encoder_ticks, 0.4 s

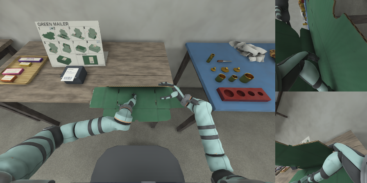R joints 4 16 1 109 105 -57 28, 445 -128 892, 2 99 -12, 100 -1 9, 70, tips 13 -2 104, 18 77 106, 3 83 105. L joints 35 29 -66 115 4 -94 44, 444 66 789, 62 46 -64, -64 77 -6, 81, tips 9 13 101, 14 -94 101, 3 -92 103. Torso joints 228. Base. Head 0 48. Camera 141 -1 1340, 56 0 -83, 0 -100 0
2094,2232,2055,3290,3245,1402,2369,70,13,-2,104,18,77,106,3,83,105,2442,2379,1294,3357,2088,981,2553,81,9,13,101,14,-94,101,3,-92,103,228,0,0,2048,2048,2594

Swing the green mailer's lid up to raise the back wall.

2049,2196,2065,3280,3303,1383,2245,69,13,-3,105,18,80,105,3,78,105,2444,2380,1295,3350,2095,984,2551,76,12,4,104,17,-86,104,3,-89,104,228,0,0,2048,2048,2594
